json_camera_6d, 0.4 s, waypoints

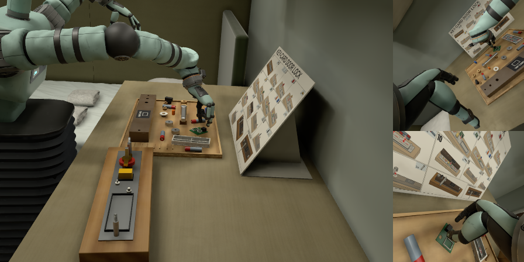R 25 -31 1187, -5 91 42, 63 35 -69, 14, tips 13 21 105, 13 58 106, 5 36 62. L -259 -343 1306, -5 91 42, -99 0 -12, 81, tips 13 10 103, 18 -89 104, 3 -90 105. Base. Camera 1327, 5 -91 -41
{"right": {"position": [0.025, -0.031, 1.187], "rotation": [0.778, -0.223, 0.587, 0.626, 0.354, -0.695], "gripper": 0.014, "thumb": [0.013, 0.021, 0.105], "index": [0.013, 0.058, 0.106], "middle": [0.005, 0.036, 0.062]}, "left": {"position": [-0.259, -0.343, 1.306], "rotation": [0.115, 0.419, -0.901, -0.992, 0.005, -0.125], "gripper": 0.081, "thumb": [0.013, 0.010, 0.103], "index": [0.018, -0.089, 0.104], "middle": [0.003, -0.090, 0.105]}, "base": [0.000, 0.000, 0.000]}

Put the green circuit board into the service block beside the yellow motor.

{"right": {"position": [0.025, -0.011, 1.194], "rotation": [0.779, -0.223, 0.586, 0.625, 0.355, -0.695], "gripper": 0.014, "thumb": [0.013, 0.021, 0.105], "index": [0.013, 0.058, 0.106], "middle": [0.005, 0.036, 0.062]}, "left": {"position": [-0.259, -0.343, 1.306], "rotation": [0.115, 0.420, -0.900, -0.992, 0.004, -0.125], "gripper": 0.081, "thumb": [0.013, 0.010, 0.103], "index": [0.018, -0.089, 0.104], "middle": [0.003, -0.090, 0.105]}, "base": [0.000, 0.000, 0.000]}
